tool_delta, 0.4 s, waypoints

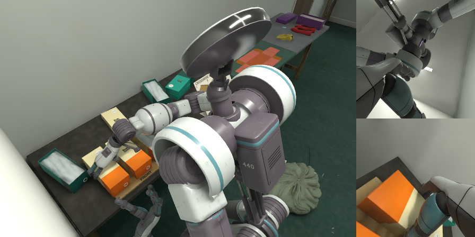R -354 1007 692, -23 94 24, -69 2 -73, 106, tips 26 -2 155, 30 125 154, 6 123 155. L -151 795 421, -51 -82 27, -85 52 -3, 119, tips 21 14 152, 30 -130 154, 6 -130 154. Base. Camera 1100, 0 70 72, 100 0 0

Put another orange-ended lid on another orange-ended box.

R501500502500500500487t500501500i500499500m499501500 L500500500t500500500i500500500m500500500 B501501500
